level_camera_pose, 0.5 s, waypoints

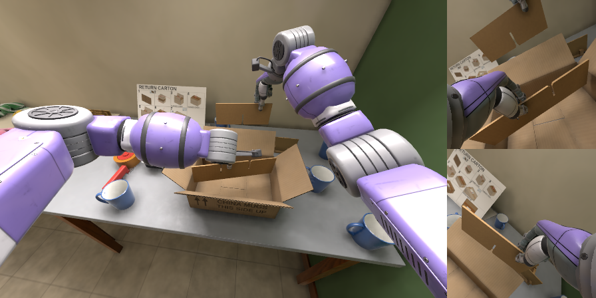R 135 244 518, 0 100 0, -8 0 100, 0, tips 15 40 125, 23 55 125, 6 53 125, -10 43 56. L 20 399 371, 9 99 8, 7 7 -99, 0, tips 16 -39 124, 24 -54 125, 5 -52 125, -10 -43 56. Base. Head 7 41. Camera 1337, 0 66 75, 100 0 0
R534561379500600500492500600000t500500500i500500500m500500500r500500500 L505600343509599508507507401000t500500500i500500500m500500500r500500500 B500500500 E500500

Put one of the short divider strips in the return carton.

Rt499514495i499493497m499491495 L505614343511599507490508401000t502487496i499505498m500508496
